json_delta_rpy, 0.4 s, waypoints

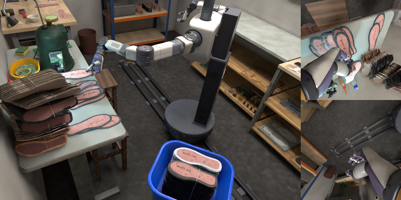R 437 -580 884, 91 -27 -32, -30 9 -95, 21, tips 15 28 125, 21 65 125, 4 65 126, -12 65 121, -27 67 109. L 521 668 918, 11 99 1, 14 -3 99, 0, tips 15 -37 125, 22 -52 126, 4 -51 124, -12 -48 122, -27 -49 109. Base. Camera -294 1535 1706, 31 -69 -65, -89 -46 6

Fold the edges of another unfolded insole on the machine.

{"right": {"position": {"x": 0.0, "y": -0.2, "z": -0.3}, "thumb": {"thumb_x": 0.0, "thumb_y": 0.1, "thumb_z": 0.0}, "middle": {"middle_x": 0.0, "middle_y": -0.1, "middle_z": 0.0}, "ring": {"ring_x": 0.0, "ring_y": -0.6, "ring_z": 0.4}, "little": {"little_x": -0.1, "little_y": -0.4, "little_z": -0.1}}, "left": {"position": {"x": 0.9, "y": -0.2, "z": 0.0}, "thumb": {"thumb_x": 0.1, "thumb_y": -15.0, "thumb_z": -5.1}, "index": {"index_x": -1.3, "index_y": 8.1, "index_z": -3.1}, "middle": {"middle_x": 0.2, "middle_y": 2.3, "middle_z": -1.0}, "ring": {"ring_x": 0.3, "ring_y": 2.2, "ring_z": -1.1}, "little": {"little_x": -0.8, "little_y": -0.8, "little_z": 0.0}}, "base": {"forward": 0.1, "left": -0.1, "turn_left": 0.0}}
